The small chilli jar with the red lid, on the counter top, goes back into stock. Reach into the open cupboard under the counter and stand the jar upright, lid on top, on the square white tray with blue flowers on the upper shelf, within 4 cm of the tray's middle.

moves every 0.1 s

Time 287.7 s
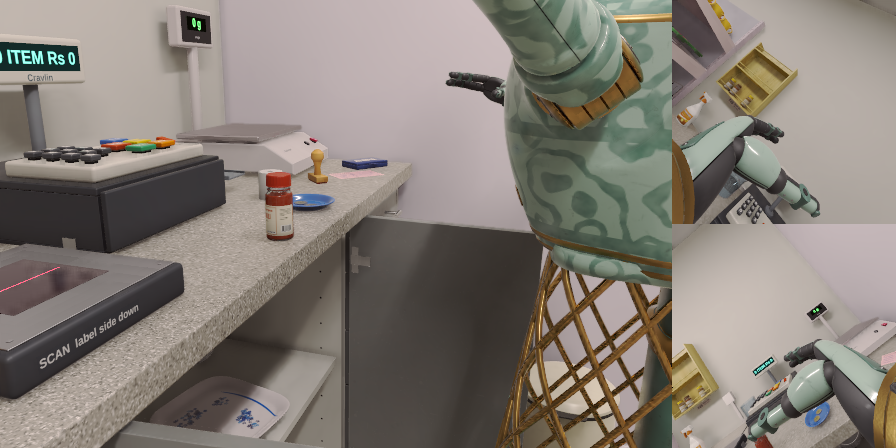C515 R566506498423493437440474576081t513490603i518589604m503590605e645480488 L494453422450483585583519552080t513510603i518411604m503411605e524473346

R501500499 L501500499
Re496495504
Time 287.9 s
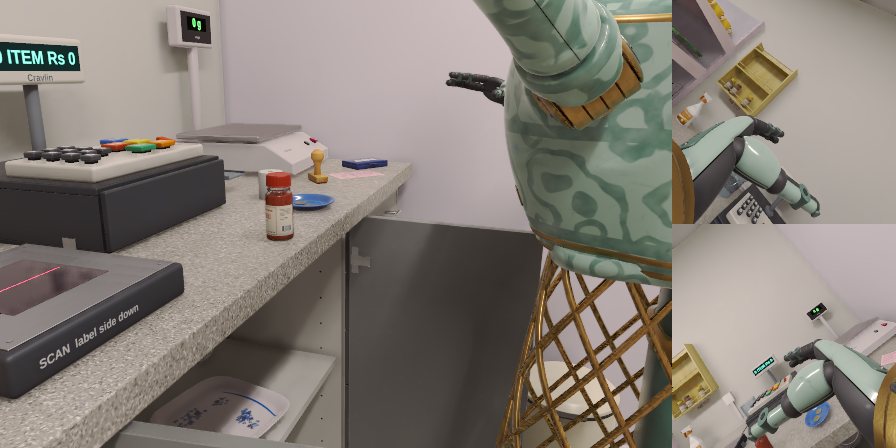C515 R566506498423493437440474576081t513490603i518589604m503590605e645480488 L494453422450484585583519552080t513510603i518411604m503411605e523473346

Re490488509
Re485485513
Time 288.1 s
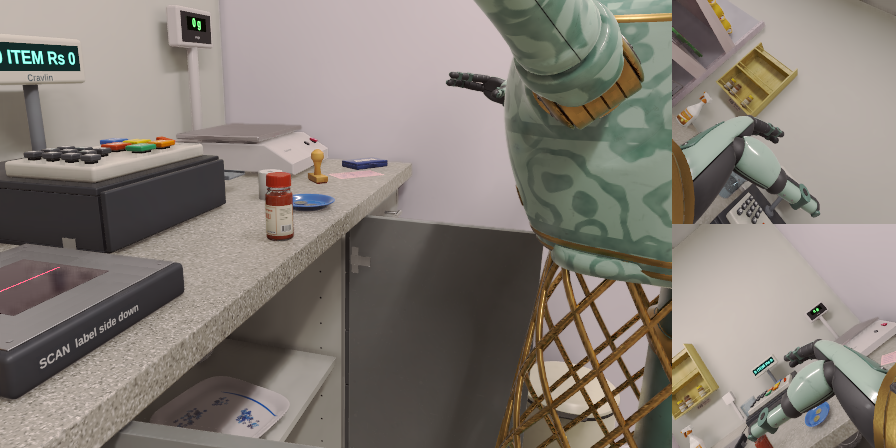C515 R566505498423493437440474576081t513490603i518589604m503590605e643477490 L494453422450484585583519552080t513510603i518411604m503411605e523473346

Re483485514
Re482486514 L501500498
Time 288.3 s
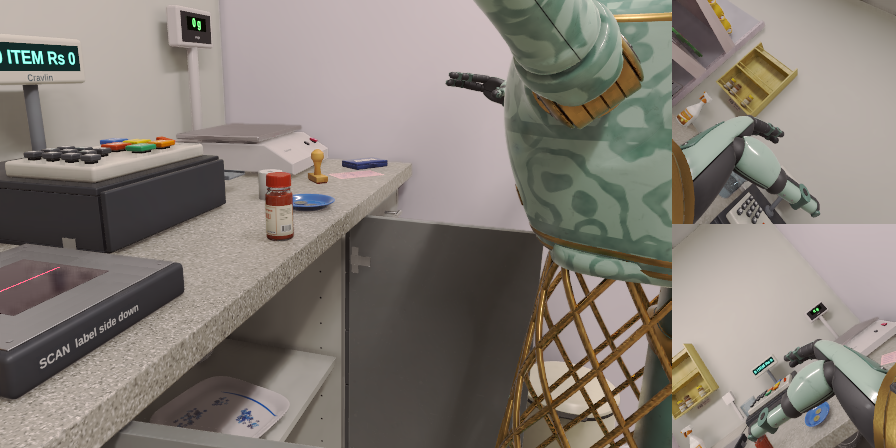C515 R566505498423493437440474576081t513490603i518589604m503590605e639474493 L494453422450484585583519552080t513510603i518411604m503411605e523473346

Re481487513
Re480489513
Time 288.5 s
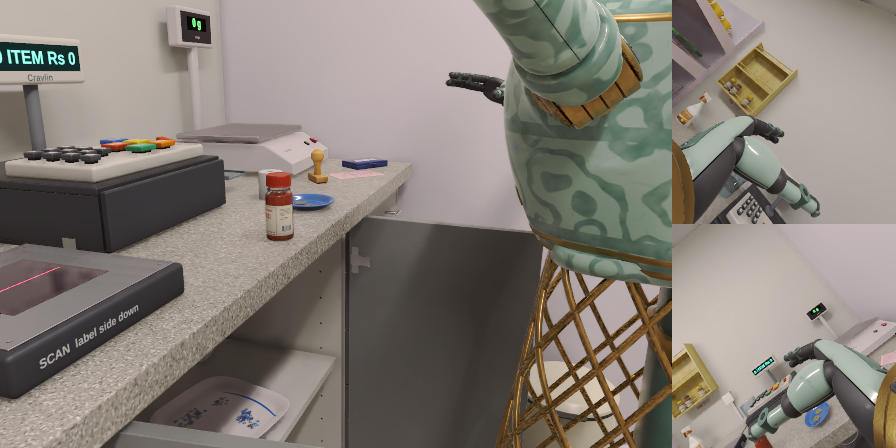C515 R566506498423493437440474576081t513490603i518589604m503590605e635471496 L494453422450484585583519552080t513510603i518411604m503411605e524473346

R498501500t500505501i500495501m500494500e482492513 L502500500
R490503505500500499500t500510501i500490501m500492500e488500512 L503500503501499500500
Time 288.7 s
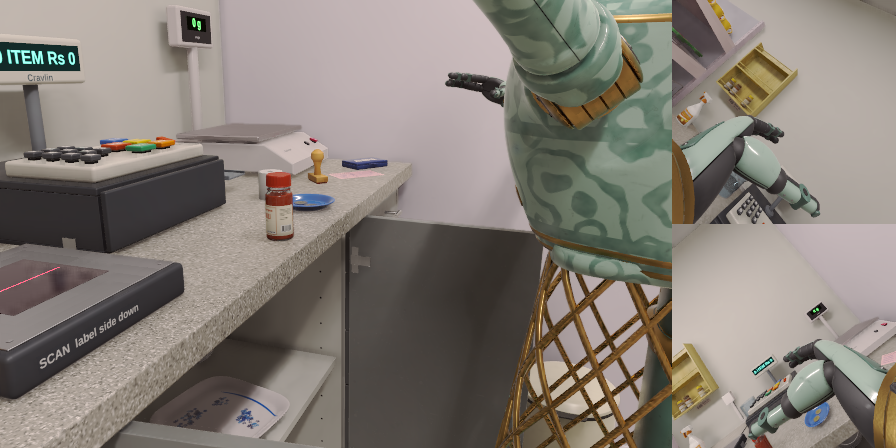C515 R565506499423494437440474576081t513492604i518586605m503586605e631469499 L494453423450483585583519553080t513510603i518411604m503411605e523473346

R481507511501500497500t500514503i500491502m500494500e493507513 L505500508501498501500
R470511518502499495500t500505500i500497500m500497500e494514517 L508500514501497501500
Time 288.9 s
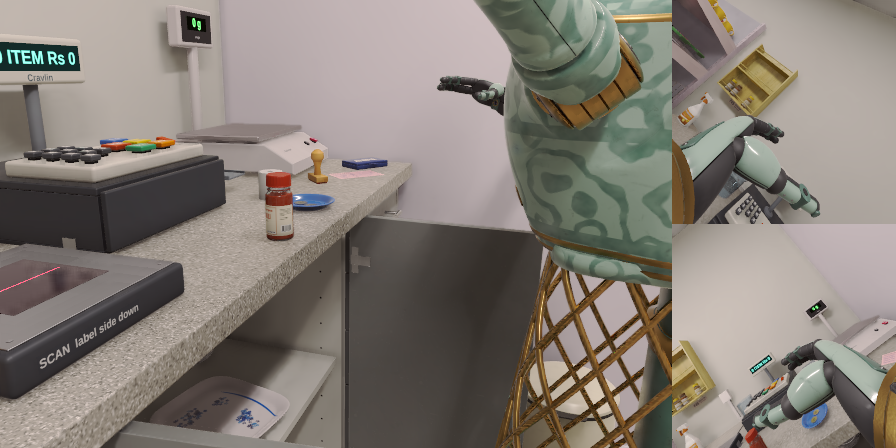C515 R559508501423497436439475575068t513500605i518580606m503583605e629470501 L495453425448482584582519554080t513510603i518411604m503411605e523471349

R460514522503499494500t500502500i500497500m500495500e491520521 L509501517501497501500
R455516523503500493500t500509500i500494500e488523523 L508501515
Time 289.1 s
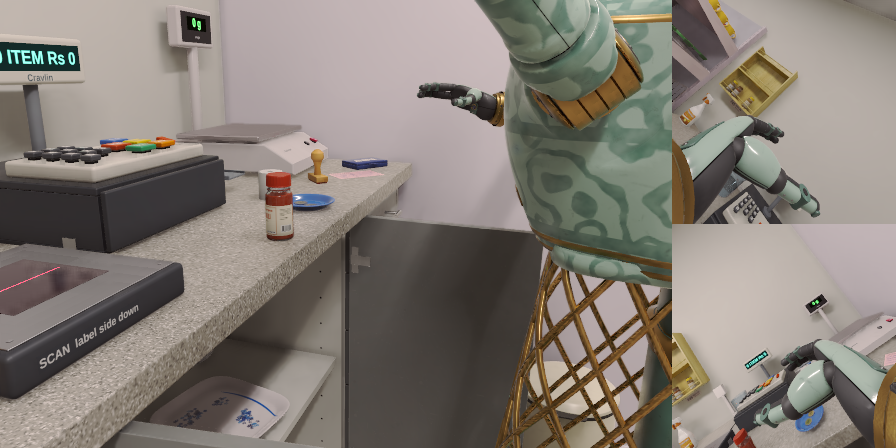C515 R553510505424500435437476574067t513501605i518579606m503581605e627475506 L496453428447482583581519556080t513510603i518411604m503411605e522467355

R453516521504500491500t500498499i500502499m500499500 L505500510501499500500
R452516516504500490500t500504500i500498500m500498500 L503500502501499500500
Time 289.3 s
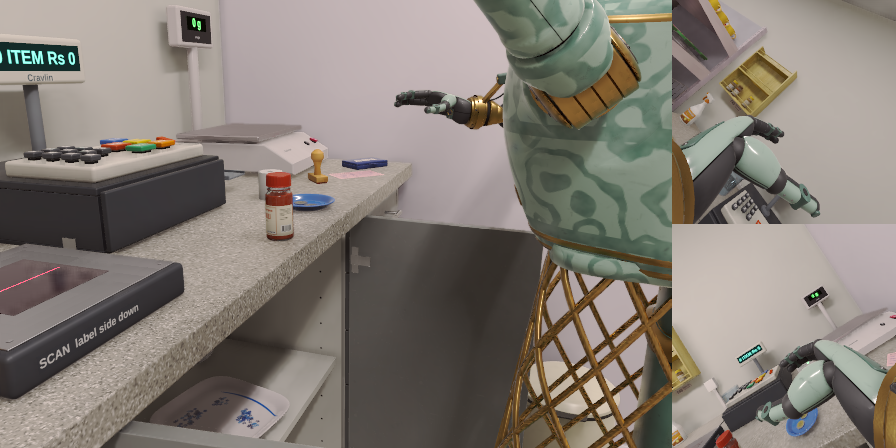C515 R542514511425506435435478573060t513505605i518576606m503579605e624480511 L497453431446481582580519557080t513510603i518411604m503411605e521465358

R451517510504500490500t500496499i500501499m500499500
R451518504505499489500
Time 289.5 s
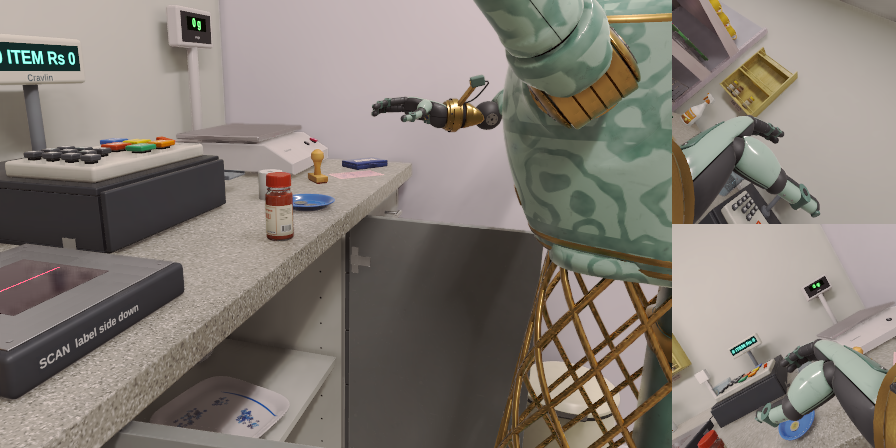C515 R531518513426514434433481572061t513504605i518577606m503578605e621487515 L498453431446481582580519557080t513510603i518411604m503411605e521465358

R452518498505499489500i500501500 L501500498
R456518491505500489500 L501500499
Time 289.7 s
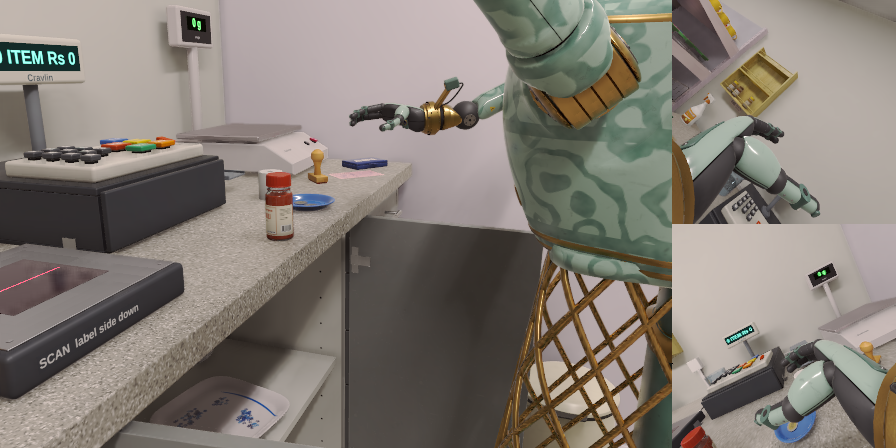C515 R518524512429524434430484570064t513501604i518578605m503578605e616496519 L497453431446481582580519557080t513510603i518411604m503411605e521465359

R461517484505499488500
R465516474506499488500
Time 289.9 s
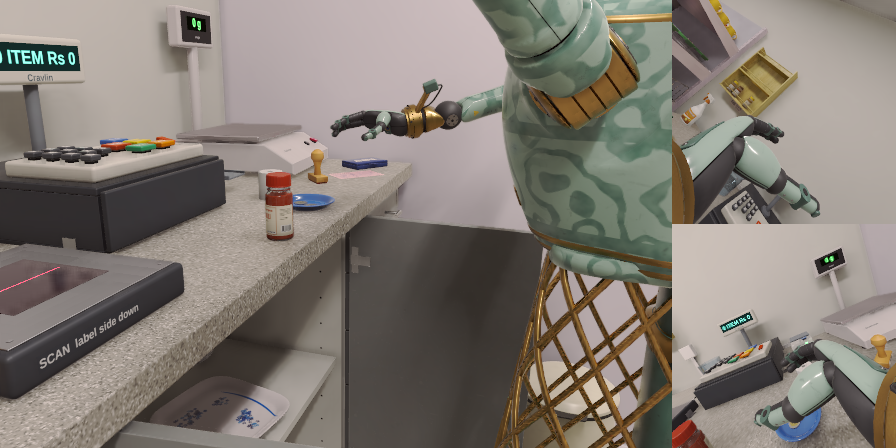C515 R510528508432532434428488568065t513501604i518578605m503578605e611504521 L497453431446481582580519557080t513510603i518411604m503411605e521465359

R467515464506499488500e466532502
R473514455505499488500e463523500
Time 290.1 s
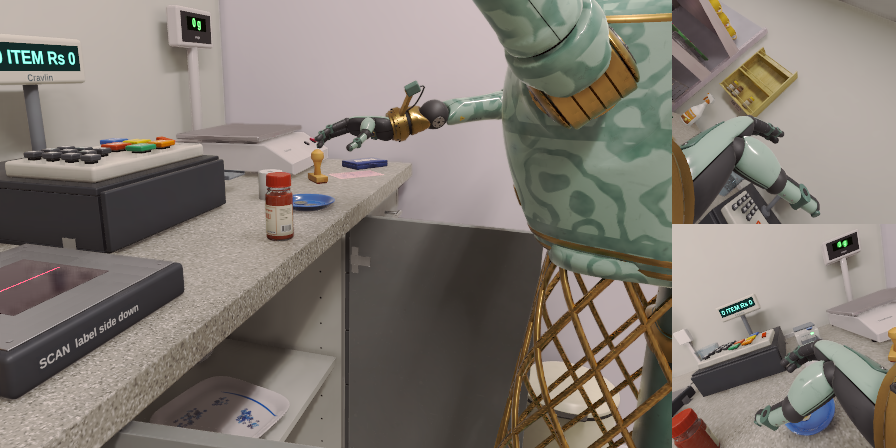C515 R503532500436541435426492567065t513501604i518578605m503578605e605512521 L498453431446481582580519557080t513510603i518411604m503411605e521465359

R478510449506499489500e462518498
R485509447505499490500
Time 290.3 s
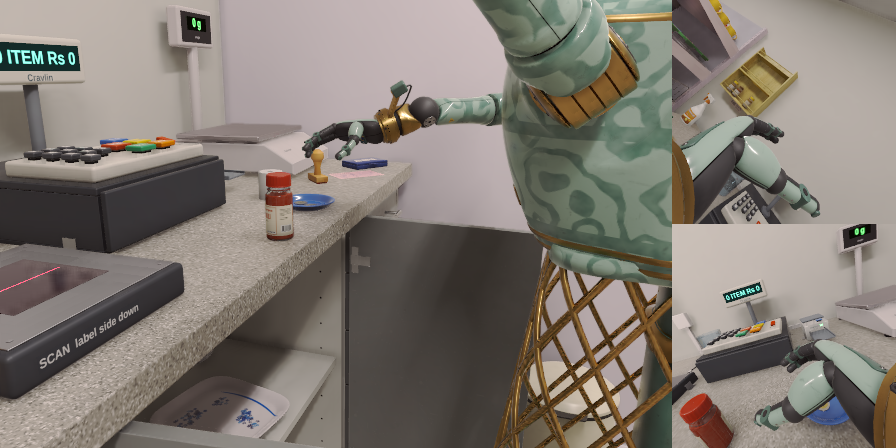C515 R499534489440548436425496566065t513501604i518578605m503578605e597516521 L497453431446481582580519557080t513510603i518411604m503411605e521465359

R490508449504499491500
R494506459503499493500
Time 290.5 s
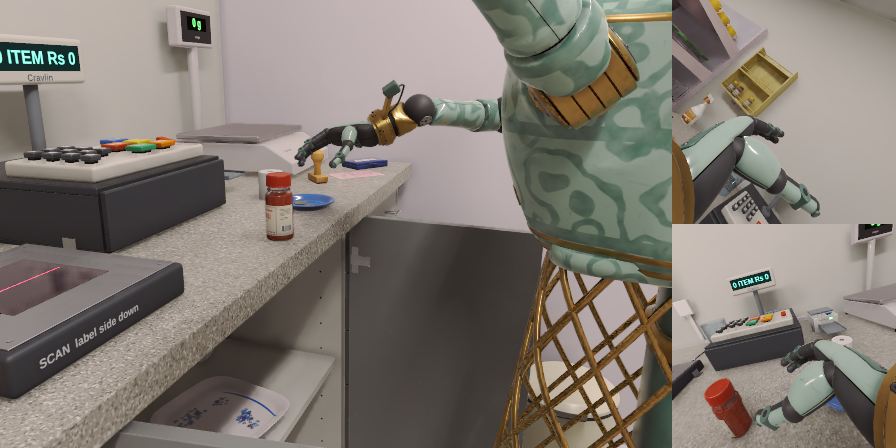C515 R497536479444553437425499566065t513501604i518578605m503578605e589520519 L497453431446481582580519557080t513510603i518411604m503411605e521465359

R498504472502499496500
R500502484
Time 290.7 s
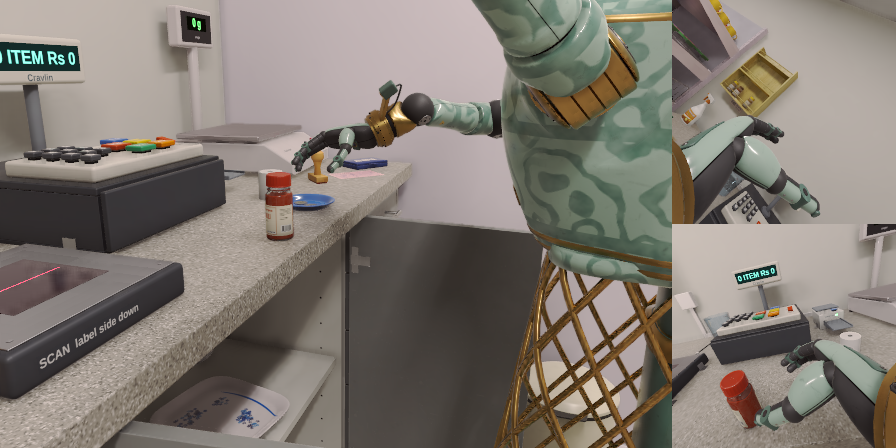C515 R496537474445555437424499565065t513501604i518578605m503578605e584522517 L497453431446481582580519557080t513510603i518411604m503411605e521465359

R501501492500500499500
R501500496500500499500
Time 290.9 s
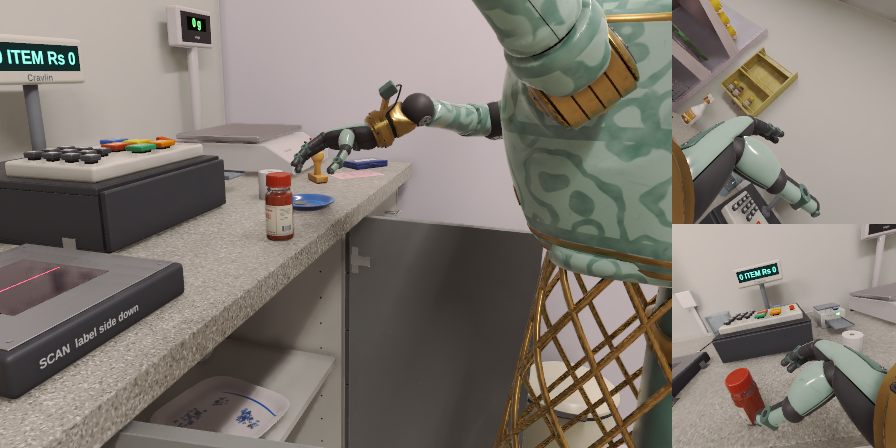C515 R496537473446556437424500566065t513501604i518578605m503578605e583522517 L497453431446481582580519557080t513510603i518411604m503411605e521465359

hold
hold
hold
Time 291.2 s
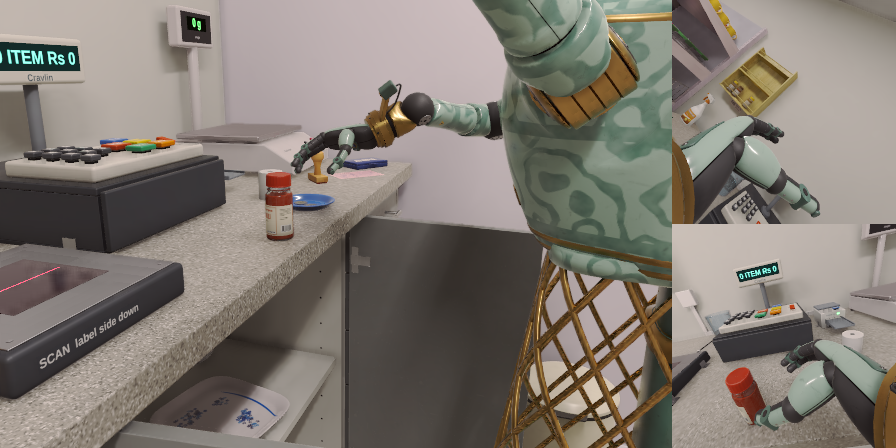C515 R496537473446556437424500565065t513501604i518578605m503578605e582522516 L497453431446481582580519557080t513510603i518411604m503411605e521465359

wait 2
R502500499 L502499498
hold
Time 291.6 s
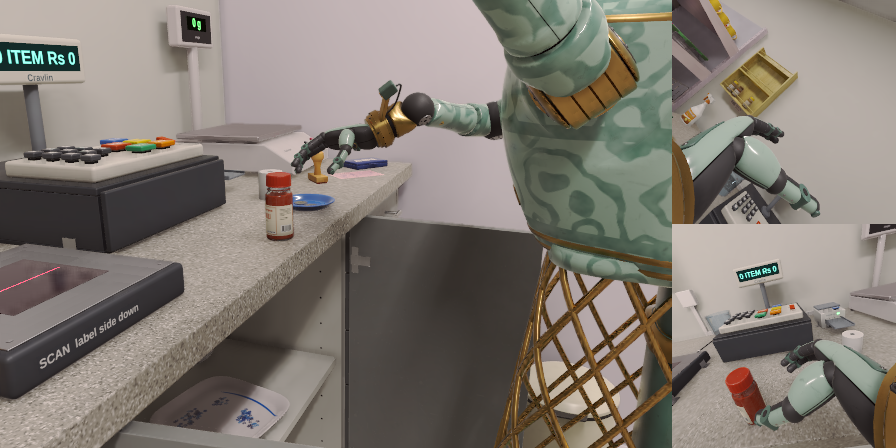C515 R496537473446556437424500565065t513501604i518578605m503578605e582522516 L498453430446481582580519557080t513510603i518411604m503411605e521465359

hold
hold
R498503496t500503500i500498500m500498500
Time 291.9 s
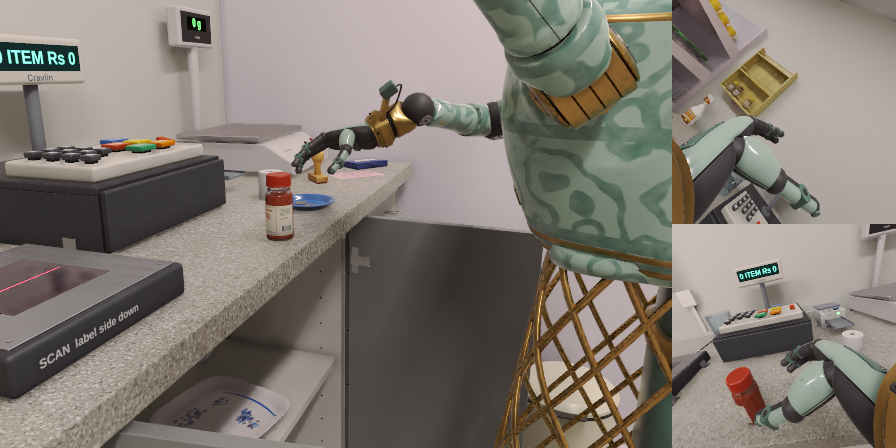C515 R497537473446556437424500565065t513501604i518578605m503578605e583522516 L498453430446481582580519557080t513510603i518411604m503411605e522465359

R493507491t500506500i500496500m500495500
R487513485i500496500m500495500e483515488
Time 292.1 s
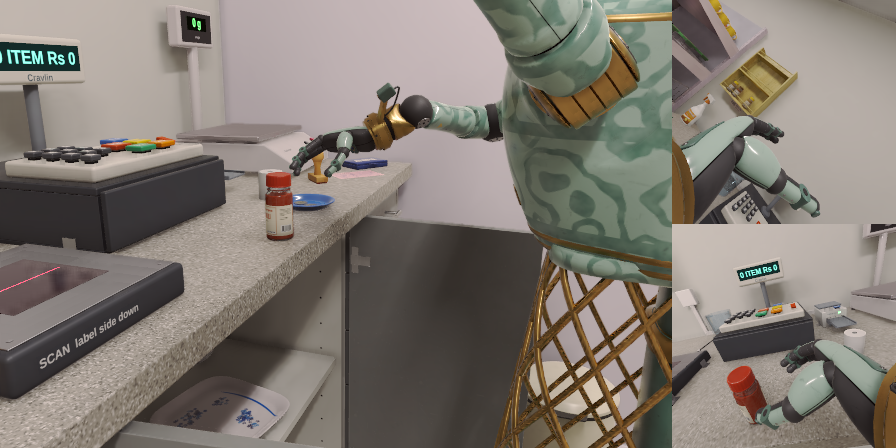C515 R495538471446556437424500565060t513503604i518576605m504576605e581524515 L498453431446481582580519557080t513510603i518411604m503411605e521465359

R483517481t500506500i500496500m500495500e480518483
R483517480i500496500m500496500e481516482
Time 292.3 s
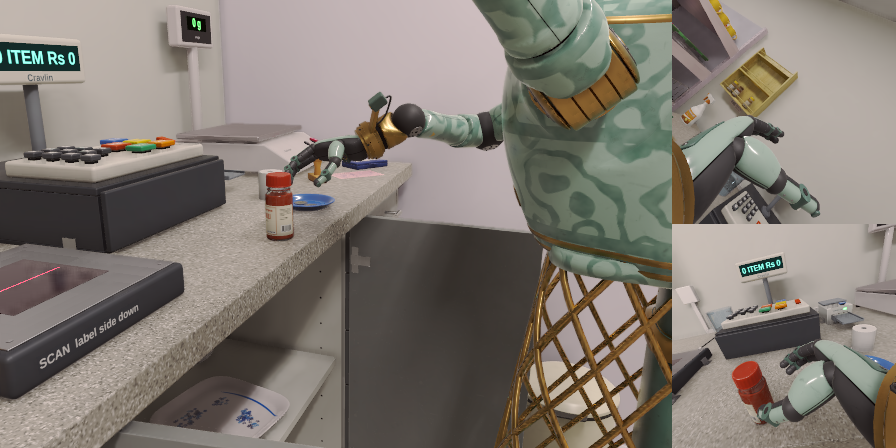C515 R491542467446556437424500565054t513507604i518573605m504573605e576528512 L498453431446481582580519557080t513510603i518411604m503411605e522465359

R485516482t500503500i500498500m500499500e483513483
R489513486t500510500i500494500m500497500
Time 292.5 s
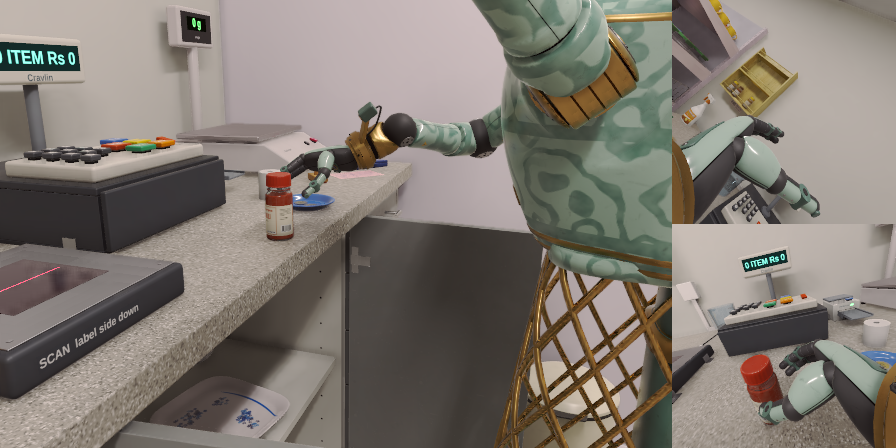C515 R487546463446556437424500565050t513509604i518571605m504571605e573530508 L497453430446481582580518557080t513510603i518411604m503411605e522465359

R493509490t500502500i500499500m500499500
R496505493t500508499i500495499m500496499
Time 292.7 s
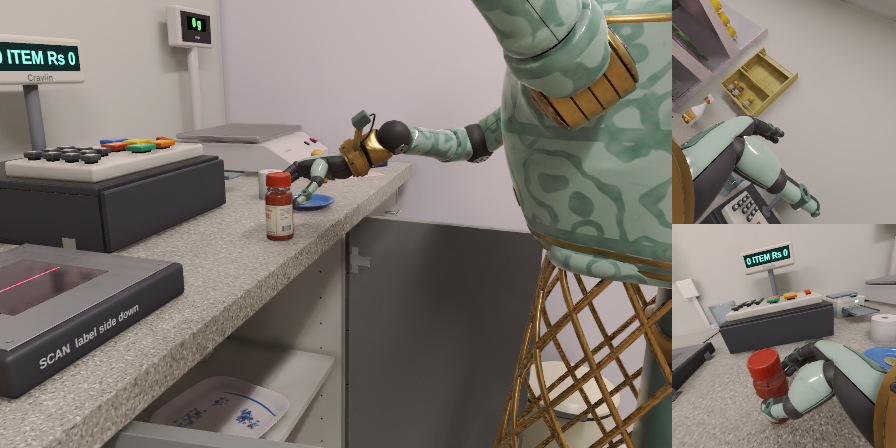C515 R485548461446556437424500565043t513514604i518569605m504570605e571532506 L497453430446481582580518557080t513510603i518411604m503411605e522465359

R498503496t500503500i500495500m500495500
Rt500503500m500495500
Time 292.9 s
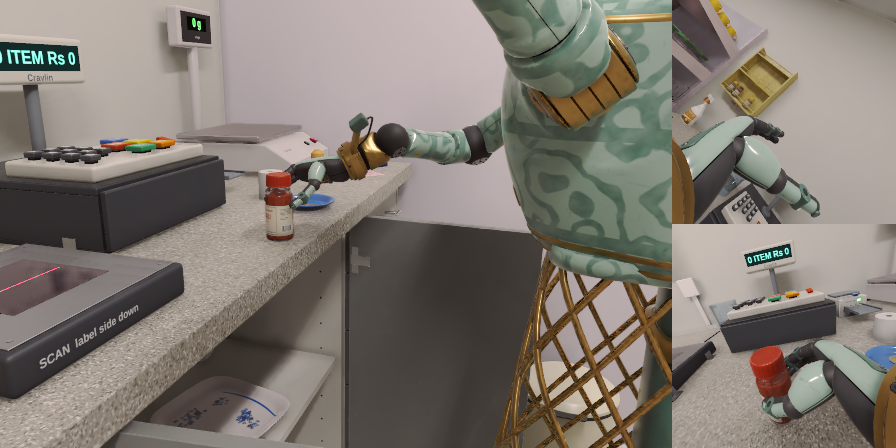C515 R484549460446556437424500565040t513515604i518567605m504567605e570533505 L498453430446481582580519557080t513510603i518411604m503411605e522465359

Rt500498500i500501500m500495500
R501501500t500502500i500498500m500499500
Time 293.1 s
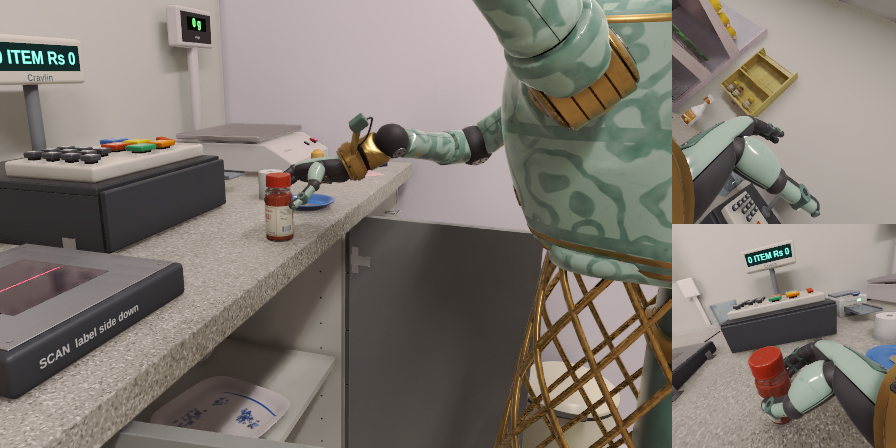C515 R484549460446556437424500565040t513514604i518567605m504565605e570533505 L498453430446481582580519557080t513510603i518411604m503411605e522465359

Rt500511498i500493499m500498499
R501500500t501520496i500488498m500496499
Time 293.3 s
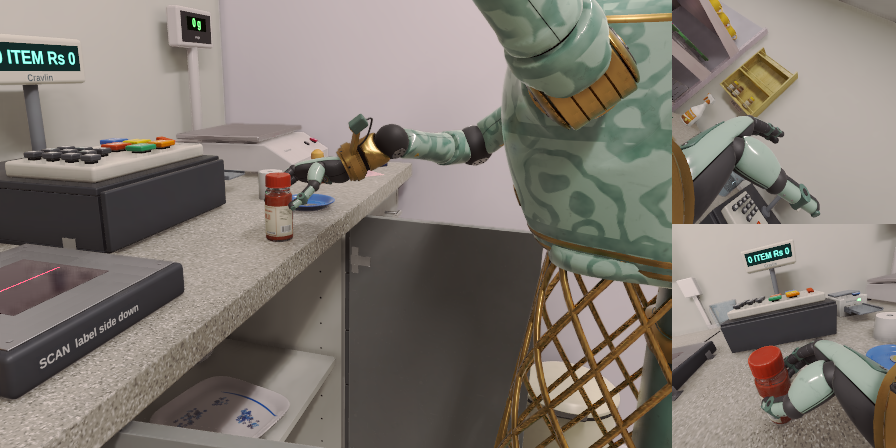C515 R484549460446556437424500565037t513515604i518565605m504565605e570533505 L498453430446481582580519557080t513510603i518411604m503411605e522465359

Rt501521496i499487498m500495499
Rt501520495i499486497m500493498
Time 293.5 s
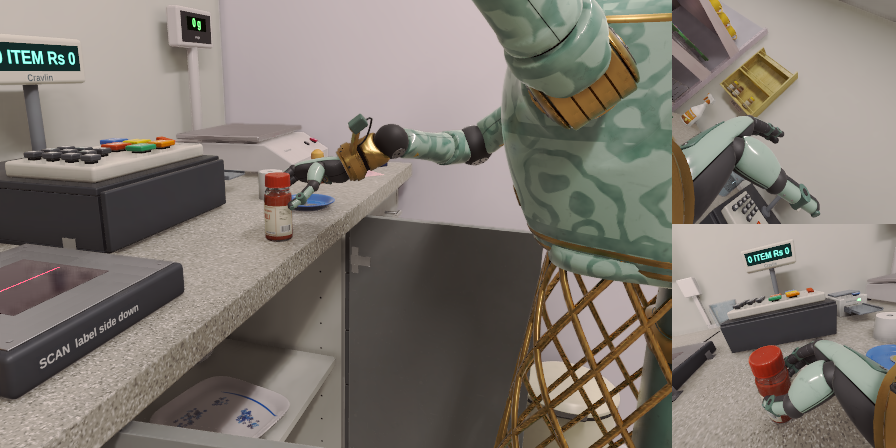C515 R484549460446556437424500565036t513517604i518566605m504565605e570533505 L497453430446481582580519557080t513510603i518411604m503411605e522465359

hold
Ri500485497 L502500500
Rm500494499
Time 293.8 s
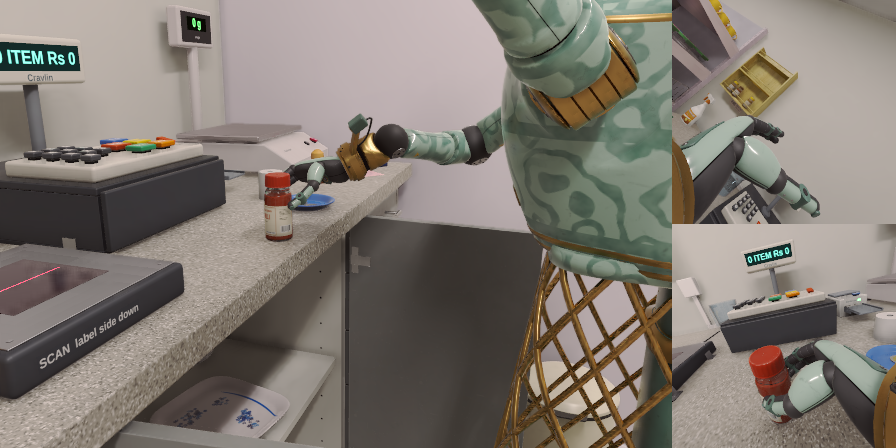C515 R484549460446556437424500565036t513517604i518565605m503564605e570533505 L497453430446481582580519557080t513510603i518411604m503411605e522465359

hold
hold
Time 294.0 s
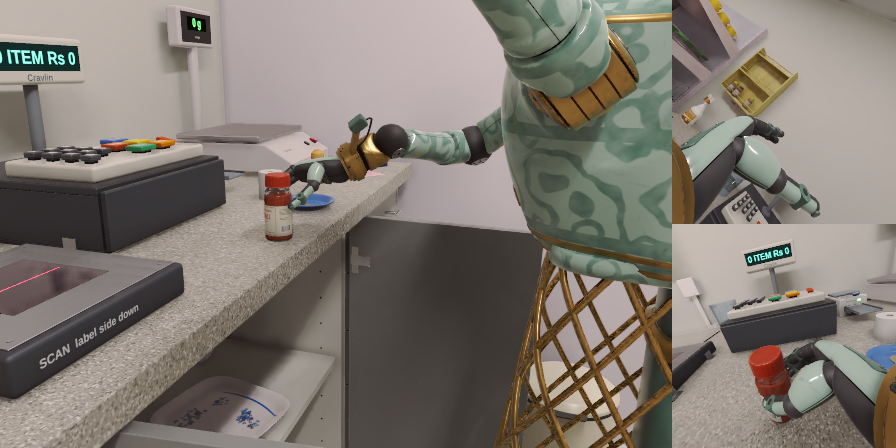C515 R484549460446556437424500565036t513517604i518565605m503565605e570533505 L498453430446481582580519557080t513510603i518411604m503411605e522465359

R502500500
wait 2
R501496500
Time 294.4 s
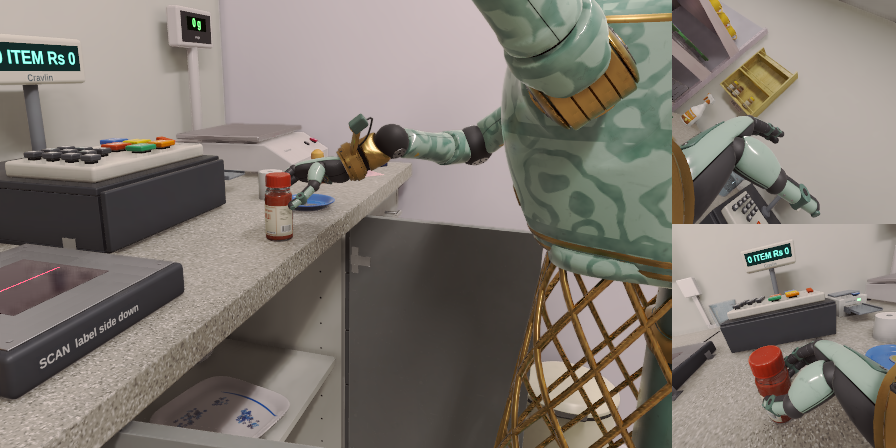C515 R484549460446556437424500565036t513517604i518565605m503565605e570533505 L498453430446481582580519557080t513510603i518411604m503411605e522465359

R502492499
R506486493
